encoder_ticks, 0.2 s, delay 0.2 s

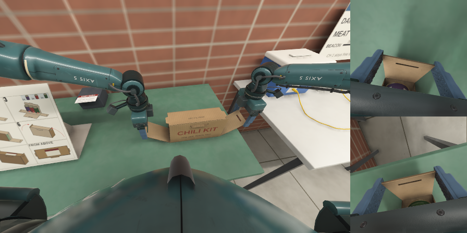R joints 107 48 -124 95 -80 71 -58, 485 -285 878, -1 -3 -100, -99 -17 2, 83. L joints 109 35 -121 113 -83 67 -7, 406 140 882, 0 2 -100, 98 18 0, 83. Torso joints 360. Base. Head 2 48. Camera 108 3 1286, 67 2 -74, 3 -100 0
3271,2597,641,3127,1133,2852,1385,83,3284,2443,672,3331,1102,2813,1966,83,360,0,0,2048,2070,2594

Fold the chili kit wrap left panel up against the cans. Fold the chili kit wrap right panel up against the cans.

3313,2556,680,3176,1162,2893,1458,73,3313,2358,730,3272,1183,2848,1986,73,361,0,0,2048,2069,2594
